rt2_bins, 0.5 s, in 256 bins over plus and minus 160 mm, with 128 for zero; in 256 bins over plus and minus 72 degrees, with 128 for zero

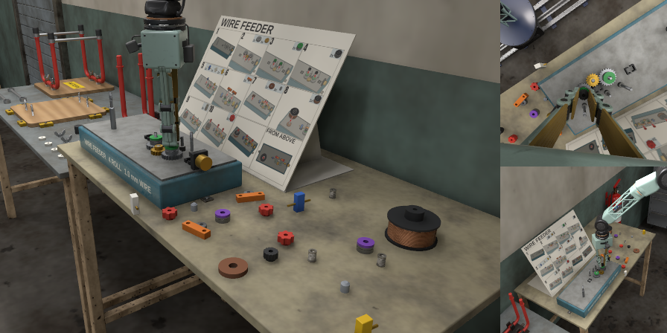R 820 313 949, 0 0 -100, 64 77 0, 24. Base. Camera 309 -644 1308, 57 73 -38, 79 -61 1

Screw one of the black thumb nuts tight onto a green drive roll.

0 128 129 128 128 127 50 255 128 128 128
